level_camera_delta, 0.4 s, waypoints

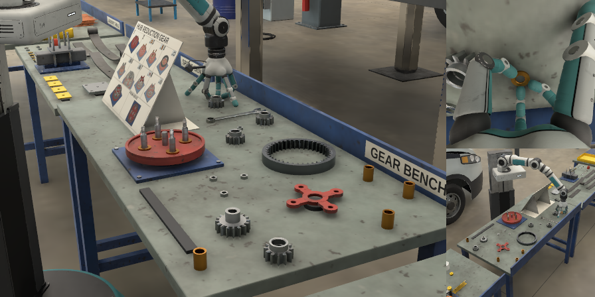R -29 583 1948, 0 100 0, 63 0 77, 28, tips 0 -23 132, 110 -36 132, 13 17 132, -12 17 132, -107 -35 134. Base. Camera 584, -1 37 93, 100 2 0

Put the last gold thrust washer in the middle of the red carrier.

R510460480500499500485t500505498i496501503m499498499r503497498l501500500 B500500500
